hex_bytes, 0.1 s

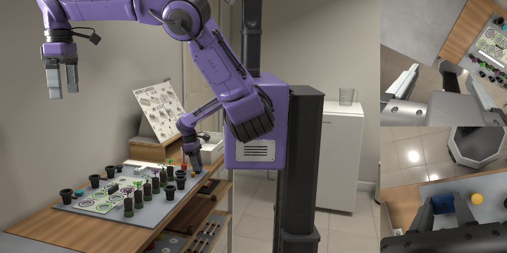R 28 574 1532, 24 97 -9, -37 0 -93, 39. L -326 129 912, 0 100 0, 7 0 100, 94. Base. Camera 613, 0 24 97, 100 1 0

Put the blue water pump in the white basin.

81A7DB775800800800A56800800800800800800000800800800
